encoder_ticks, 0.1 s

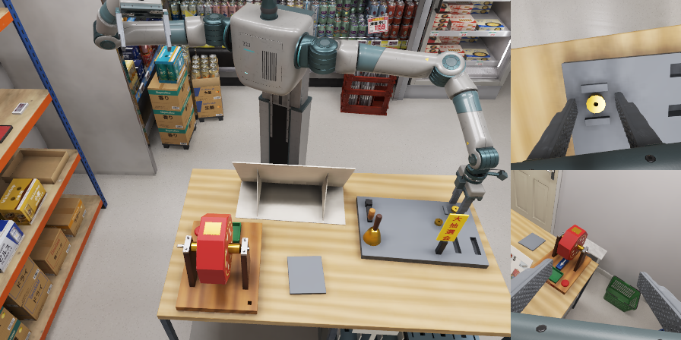R joints 91 53 -29 128 -86 90 23, 511 -196 611, 65 56 -51, 72 -66 20, 128. L joints 84 108 -114 75 -79 62 79, 192 859 44, 1 0 -100, 90 43 0, 57. Torso joints 805. Base. Camera 1337 666 1216, -60 -35 -72, -48 88 -3
3084,2649,1716,3502,1067,3068,2311,128,3003,3278,752,2903,1146,2749,2952,57,805,0,0,2048

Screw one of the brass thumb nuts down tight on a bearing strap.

3084,2649,1716,3503,1067,3068,2311,128,3004,3276,744,2900,1150,2742,2950,57,805,0,0,2048
